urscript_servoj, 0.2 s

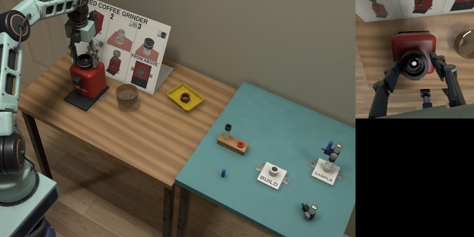R joints -36 59 -34 62 32 67 171, 637 212 961, 1 0 -100, 22 -98 0, 73. Torso joints 417. Base. Camera -372 -720 2177, 58 29 -76, 49 -87 4
servoj([-0.6291, 1.0367, -0.5985, 1.0855, 0.5534, 1.1622, 2.9809])
rq_move(121)
set_torso([0.417])
set_base([0.000, 0.000, 0.0000])

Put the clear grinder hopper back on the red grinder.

servoj([-0.6314, 1.0169, -0.6055, 1.0803, 0.5463, 1.1861, 2.9891])
rq_move(47)
set_base([0.000, 0.000, 0.0001])
